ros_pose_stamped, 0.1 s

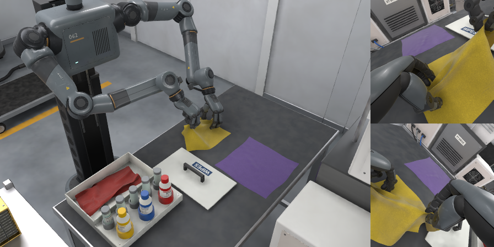R 524 200 109, 2 1 -100, 95 30 2, 0, tips 15 35 123, 24 49 124, 6 50 124, -14 43 56. L 494 335 23, 0 -30 -96, -100 -3 1, 37, tips 17 -20 124, 26 -73 125, 6 -73 125, -13 -40 66. Base. Camera 1355 -593 1039, -58 52 -63, 67 74 0
right_pose: {position: {x: 0.5238, y: 0.2003, z: 0.1091}, orientation: {x: 0.591, y: 0.806, z: 0.009, w: 0.007}}
right_gripper: {position: 0.0000}
right_thumb: {thumb_x: 0.0154, thumb_y: 0.0349, thumb_z: 0.1231}
right_index: {index_x: 0.0236, index_y: 0.0488, index_z: 0.1242}
right_middle: {middle_x: 0.0056, middle_y: 0.0497, middle_z: 0.1237}
right_ring: {ring_x: -0.0136, ring_y: 0.0427, ring_z: 0.0561}
left_pose: {position: {x: 0.4940, y: 0.3347, z: 0.0230}, orientation: {x: 0.709, y: -0.689, z: 0.104, w: 0.107}}
left_gripper: {position: 0.0366}
left_thumb: {thumb_x: 0.0168, thumb_y: -0.0199, thumb_z: 0.1235}
left_index: {index_x: 0.0259, index_y: -0.0729, index_z: 0.1248}
left_middle: {middle_x: 0.0056, middle_y: -0.0732, middle_z: 0.1246}
left_ring: {ring_x: -0.0131, ring_y: -0.0405, ring_z: 0.0663}
base: {forward: 0.0000, left: 0.0000, turn_left: 0.000}

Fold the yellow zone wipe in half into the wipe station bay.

right_pose: {position: {x: 0.5238, y: 0.2003, z: 0.1092}, orientation: {x: 0.591, y: 0.806, z: 0.009, w: 0.007}}
right_thumb: {thumb_x: 0.0197, thumb_y: 0.0607, thumb_z: 0.1126}
right_index: {index_x: 0.0225, index_y: 0.0366, index_z: 0.1187}
right_middle: {middle_x: 0.0056, middle_y: 0.0395, middle_z: 0.1174}
right_ring: {ring_x: -0.0134, ring_y: 0.0420, ring_z: 0.0568}
left_pose: {position: {x: 0.4939, y: 0.3345, z: 0.0234}, orientation: {x: 0.709, y: -0.689, z: 0.104, w: 0.107}}
left_gripper: {position: 0.0289}
left_thumb: {thumb_x: 0.0168, thumb_y: -0.0237, thumb_z: 0.1235}
left_index: {index_x: 0.0254, index_y: -0.0680, index_z: 0.1248}
left_middle: {middle_x: 0.0056, middle_y: -0.0683, middle_z: 0.1246}
left_ring: {ring_x: -0.0133, ring_y: -0.0408, ring_z: 0.0663}
